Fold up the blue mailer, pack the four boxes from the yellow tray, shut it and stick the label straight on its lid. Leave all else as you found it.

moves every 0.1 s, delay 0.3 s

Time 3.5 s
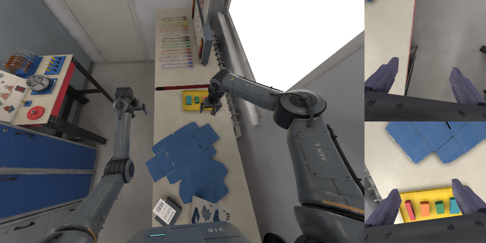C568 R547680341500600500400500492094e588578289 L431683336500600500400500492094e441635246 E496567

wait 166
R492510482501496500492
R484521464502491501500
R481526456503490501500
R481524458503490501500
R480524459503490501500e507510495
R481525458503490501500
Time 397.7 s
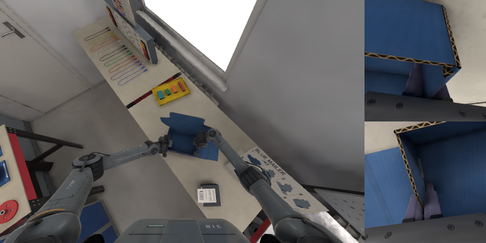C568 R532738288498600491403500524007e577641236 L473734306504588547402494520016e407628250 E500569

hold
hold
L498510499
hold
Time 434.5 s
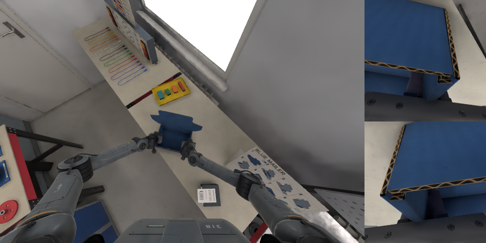C568 R517735299516589543404505526016e573644230 L456735313511589544403500524013e398625248 E500569

hold
hold
hold
R502511500503500499490 L501506499
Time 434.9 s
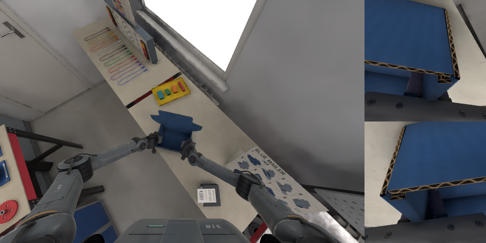C568 R517736298515589542404504526016e573644229 L456735313511589544403500524013e398625248 E500569

R501508500503500500500 L501504500502500499500
R501506499503499500500 L501502501
R500504499504499500500 L501501501502501500500
R500502499504499500493
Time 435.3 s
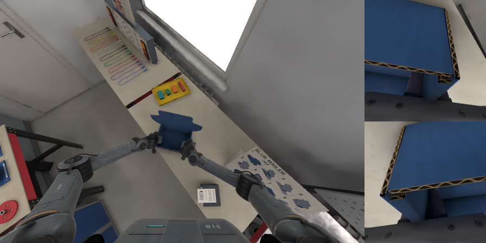C568 R517735298515590542404503526015e573644229 L456735312511589544403500524013e398625248 E500569

R499501499503499500493 L501501501
R499501499503499500493 L501501501
R499500499
R499501499
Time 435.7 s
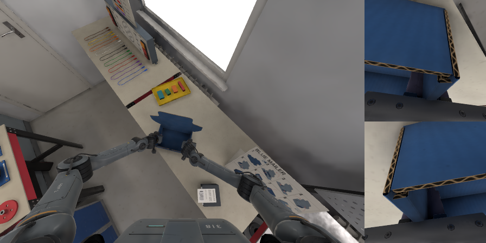C568 R516735298512589543403500526014e574644228 L456735313511589545403500524013e398624248 E500569

hold
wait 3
R499501498 L501501500
R502500495502500499500 L504500498501501500500
R505500489502501499500 L509500496500502500500
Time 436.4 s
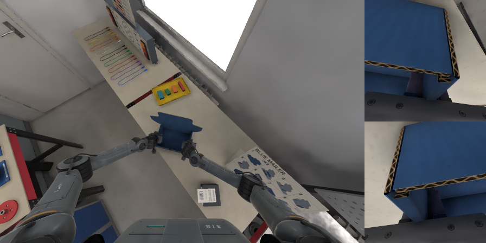C568 R516735298512589544403500526013e575644228 L457735313511588545403500525013e398624248 E500569

R510500484501503500500 L514500494500504500500
R513500480501505500500 L518500493500505500500
R513500478501505500500 L519500492500506500500
R513500478501505500500 L519501491499505500500
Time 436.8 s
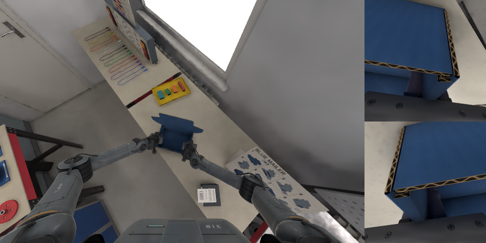C568 R518735295513589544404500528013e576644227 L459734312513588546404499528013e398625248 E500569

R513500478501505499500 L519501491499505500500e507501504
R513500479501505499500 L519500491500505500500e507501505
R513500478501505500500e512497496 L520501491500506500500
R513501478501505500500e512497496 L520501491499506500500
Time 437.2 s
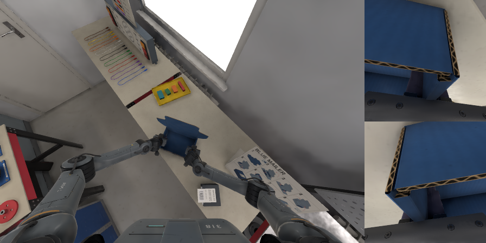C568 R525735286517589543407500537013e582644223 L467734308517588544407500537013e400626248 E500569

R513501478501505500500 L521501490499505500500
R513500478501505499500 L521501490500505500500
R513500478501505499500 L521501490500506500500
R512500478501505500500 L521501490500506500500
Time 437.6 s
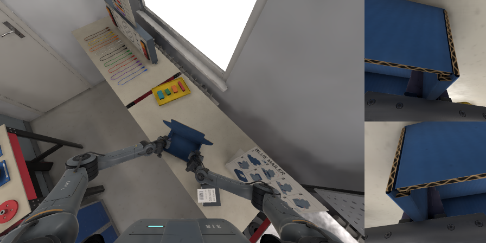C568 R531735276521589541411500546013e587643219 L475735304521588542411500545013e403626250 E500569

R513500478501506499500 L522501489500506500500
R512501479500505499500 L521501489500505500500
R509501483501504500500 L517502492500504500500
R507502488501503500500 L513502494500503499500
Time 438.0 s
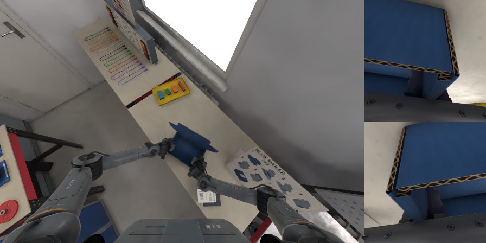C568 R537735266525589539416500555013e591643216 L485735299525588540416499554013e406627251 E500569

R503502494501501499500 L507502496
R501501498
L502502499
hold
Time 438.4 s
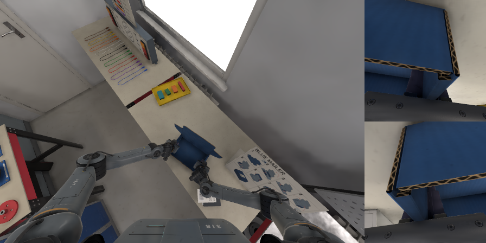C568 R540735260527589537420500560013e593642213 L491735296528589537420500560013e410629251 E500569

R500502500501499499523 L502502499501499500523
R498501498501500499500 L501502499501500499500
R497499497 L500499498e498498503
R497487499e502497516 L499488498501500500500
R498474500 L499473499500499500500
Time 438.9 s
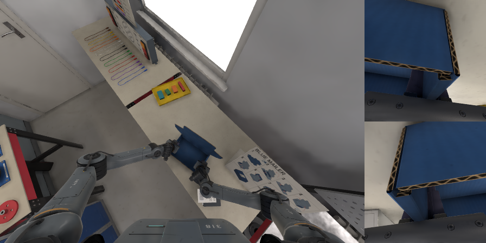C568 R540735259528589536420500560013e593642213 L491735296527589537420500560013e410629251 E500569

R497462499499500501500 L496462499498499501500
R496458493496500503464 L492458496497499503492
R498463484494497503500 L483466497497496503500
R501472476493493502500 L472477501497492502500e477487496
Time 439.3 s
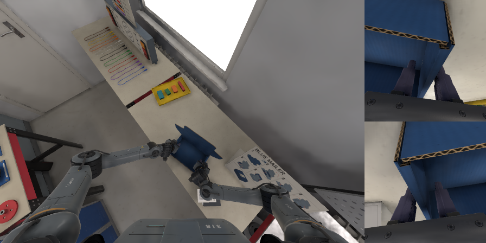C568 R539727258528589537420500560036e595641219 L491727295528589537420500560036e406626253 E500569

R503482467491489502500 L459490504497488501500e475487492
R504489461490487503500 L451499508499485500500e474489487
R506492456490486503500 L448504507499483500500e475490484
R506492457491485503500 L448504508499483500500e477490484
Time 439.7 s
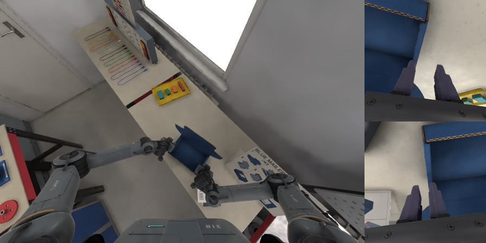C568 R539712250521593530416501554011e602634229 L481713295522591535415500553034e396620252 E500569

R506492459491485503500 L448503509500483500500e479489485
R506492458490485503500 L447503509500483500500e480489486
R507492457490485504500 L447504507499483500500e482489487
R507492457491485504500 L448504508500483500500e484490488
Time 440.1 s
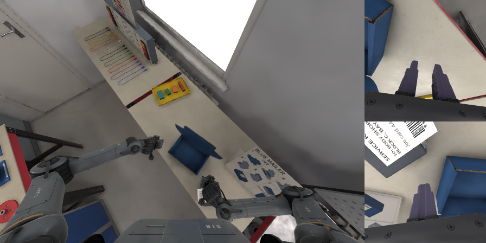C568 R541708232511597520406504534000e612631218 L458714299513592538405501530028e385616246 E500569

R508491457491485503500 L448503508500484500500e486490489
R506491462491487503500 L447503509500484500500e488490490
R504495475494492502500 L447503509499483500500
L448503507499483500500
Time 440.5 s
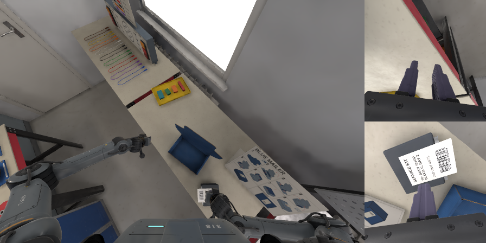C568 R544704213503600507401502511000e622623196 L435716302503592539400501505028e377611240 E500569

L447502509500483501500
L447503508500483501500
R500500499 L449504506499483500500
L448503507499483500500e497495500
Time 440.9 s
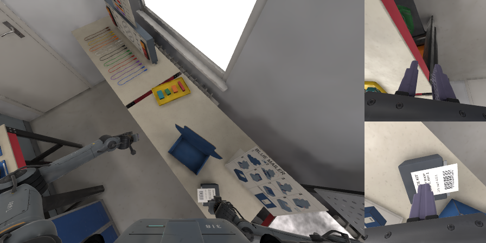C568 R545703204500600500400500501000e626616186 L412717306493592538402501479028e373607236 E500569

L447502508500483500500e498495502
L448502507500484500500e500498503
L449503507500484500500e502501504
L452503506499484500500
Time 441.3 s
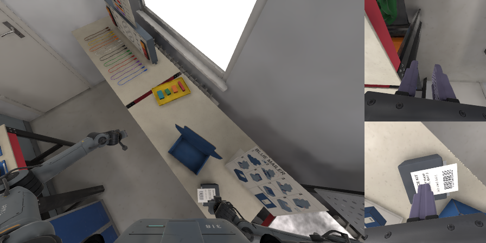C568 R545703204500600500400500501000e626616186 L389719309483593534411500455028e371605234 E500569

L471501504500490500500
L491500501
hold
hold
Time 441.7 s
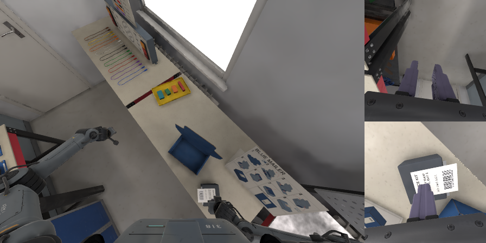C568 R545703204500600500400500501000e626617186 L367720313476593529424500435028e371605236 E500569

hold
hold
R499500500
L501500500
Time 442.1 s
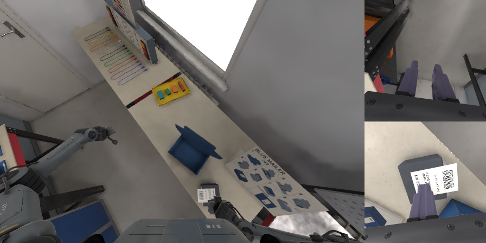C568 R545703204500600500400500501000e626617186 L367720313476593529425501434028e371605236 E500569

hold
R500500500
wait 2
B502498498
B509491492
B518482483
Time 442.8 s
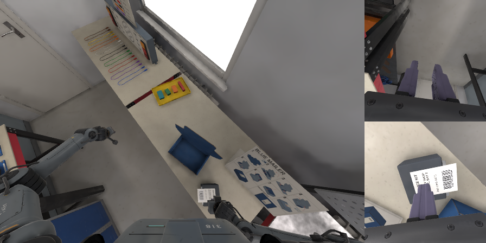C568 R545703204500600500400500501000e626617186 L367720313476593529425501434028e371605236 E500569

L503500503500500500500 B527473474
B534466468
B539460463
L501500501 B542457460
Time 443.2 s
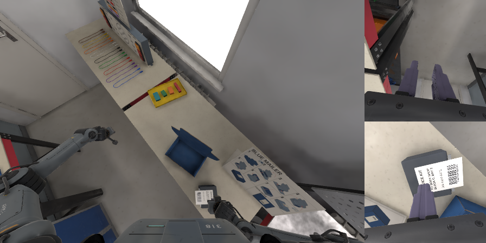C569 R546706207500600500400500501000e626620189 L369722315476593529424501434028e371608236 E500569

B543456459
B541457460
B538460463
B533466468
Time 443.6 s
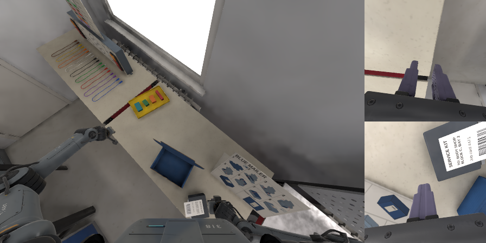C568 R549707208500600500400500503000e627622188 L374724320476593529423500436028e373610239 E500569

B526474475
B518483483
B508492492
hold
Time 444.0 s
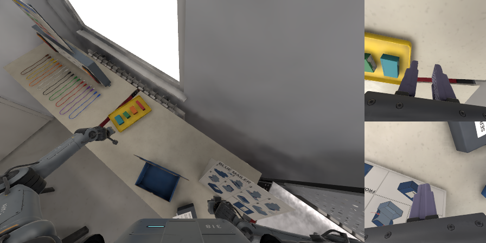C568 R553706206500600500400500500000e632620188 L375723313475593529425500434028e377609234 E500569

hold
hold
hold
hold
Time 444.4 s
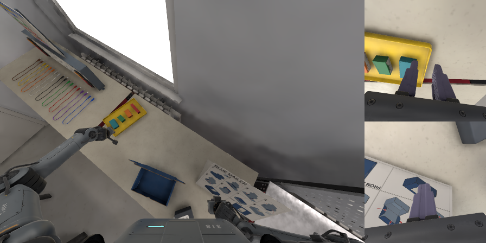C568 R545703209500600500400500499000e626617192 L365720314475593528426500433028e371606238 E500569

hold
L495510503500500500497
L490521506
L490524507
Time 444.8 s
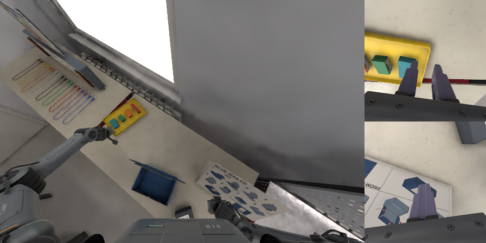C569 R545703209500600500400500499000e626617192 L365720314475593528426500433028e371606238 E500569

L490522507500499500500
L492517505
L496511504
L497508503
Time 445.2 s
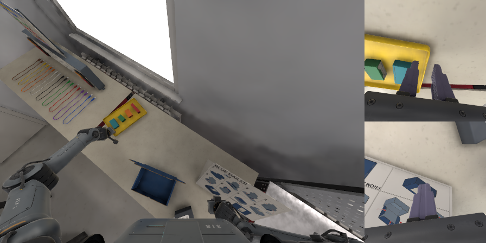C569 R545703209500600500400500499000e626617192 L361728316475593528426500433025e376610241 E500569

L497508503
L498509503
L498509502
L499505501
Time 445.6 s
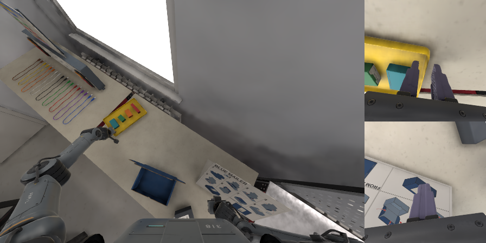C568 R545703209500600500400500499000e626617192 L359734318475593528426500432025e382615245 E500569

hold
hold
L500500500500500500475
hold
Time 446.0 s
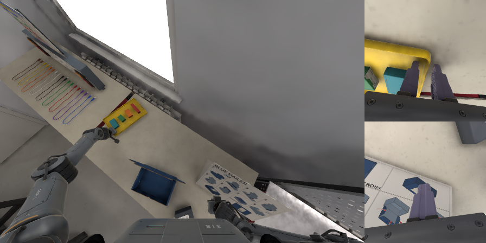C568 R545703209500600500400500499000e626617192 L359736319475593528426500432025e386618248 E500569

hold
hold
hold
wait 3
L500500497
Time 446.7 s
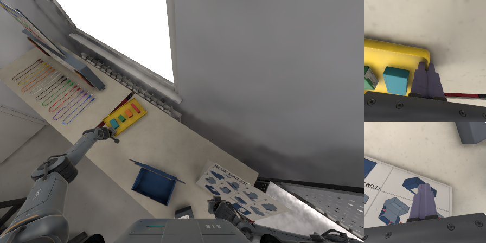C568 R545703209500600500400500499000e626617192 L359736319475593528426500432002e386617248 E500569

L501500492
L502500486500499500500
L503500480500498500500
L504500477500498500500
L504500476500498500500e485493484
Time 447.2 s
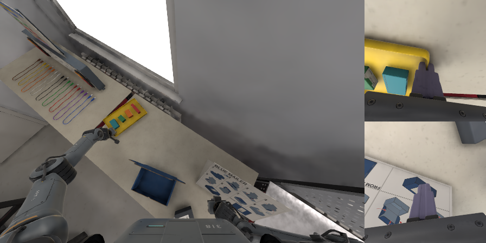C568 R545703209500600500400500499000e626617192 L359736317475593528427500432002e385617246 E500569

L504500476500498500500e486492486
L504500476500498500500
L503500476500498500500
L503500476500498500500
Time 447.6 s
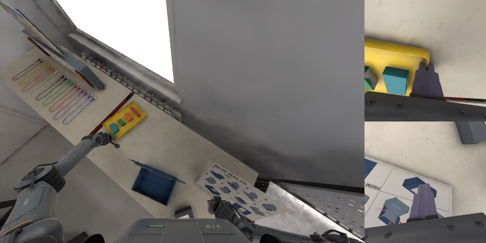C569 R545703209500600500400500499000e626617192 L361736308474593527429500429002e378615239 E500569

L504500476499498500500
L504500476500498500500
L505500477500497500500
L504500476
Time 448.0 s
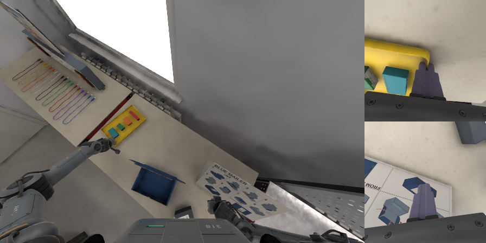C569 R545703209500600500400500499000e626617192 L362736297473593526432500427002e373612232 E500569

L504500477500498500500
L503499476500498500500
L504500476500498500500
L504500477500498500500
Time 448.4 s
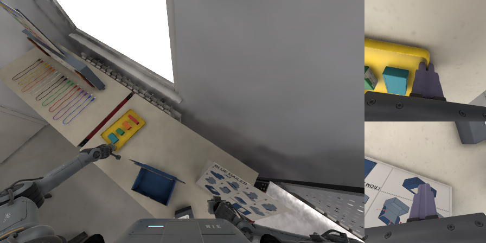C569 R545703209500600500400500499000e626617192 L365736287472593525435500424002e370610226 E500569

L504500479500498500500
L503499484e496495497
L502500490500499500500
hold
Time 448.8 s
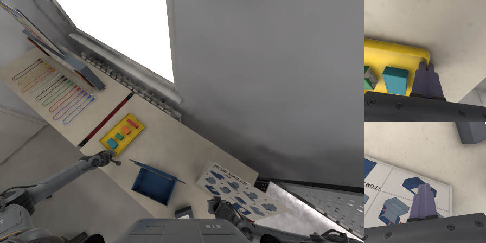C568 R545703209500600500400500499000e626617192 L366736276471593524438500422002e367608221 E500569

hold
hold
hold
L499499499
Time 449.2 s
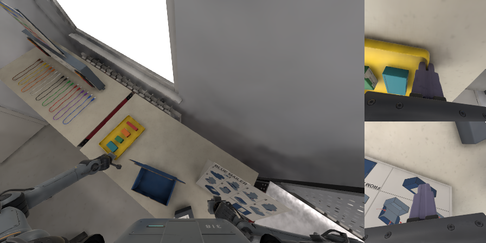C568 R545703209500600500400500499000e626617192 L367736272471593523439500421002e366606220 E500569

hold
L498500499
hold
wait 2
L500499500500500500521
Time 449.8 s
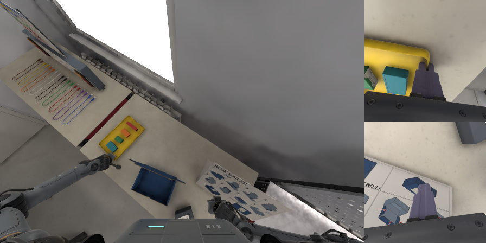C569 R545703209500600500400500499000e626617192 L367736272471593523439500421002e366606219 E500569

hold
hold
hold
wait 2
L501499500
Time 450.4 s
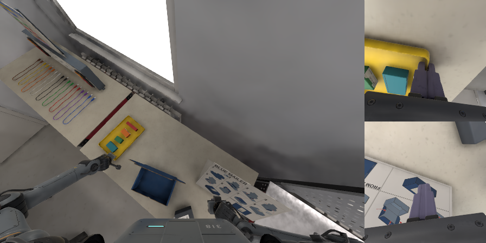C569 R545703209500600500400500499000e626617192 L367736271471593523439500421012e366606219 E500569

L504490497
L507480495
L507476495
L506476500499500500540
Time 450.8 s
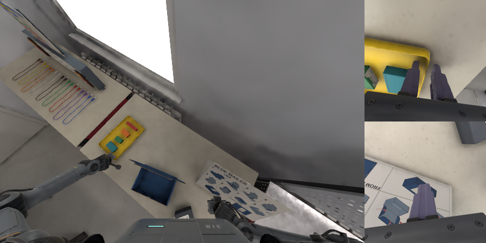C568 R545703209500600500400500499000e626617192 L367735271471593523439500421023e366606219 E500569

L503480514497501497500
L500485530495503494500
L499487538494503493500
L499488537495503494500
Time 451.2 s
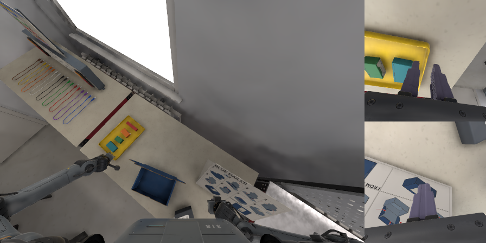C569 R545703209500600500400500499000e626617192 L370725270471593522438500421023e362598217 E500569

L499493522497502496500
L499498507
hold
hold
